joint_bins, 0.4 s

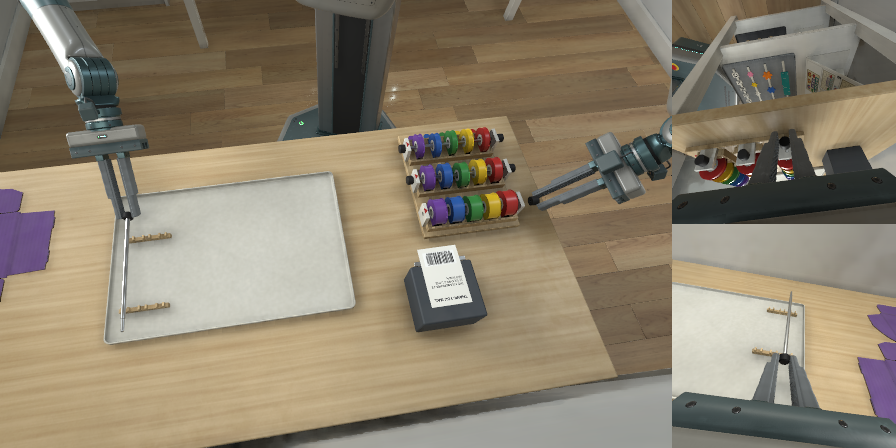R joints 74 60 -88 112 -134 39 42, 711 -262 58, 68 34 -64, 45 -89 0, 18. L joints 82 100 -101 98 -46 61 92, 415 558 40, 28 -61 -74, 91 42 0, 19. Torso joints 652. Base. Camera 948 240 786, -42 -11 -90, -29 96 2

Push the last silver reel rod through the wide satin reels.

162 113 110 126 210 118 41 1 128 128 128 128 128 128 128 0 128 128 128 128
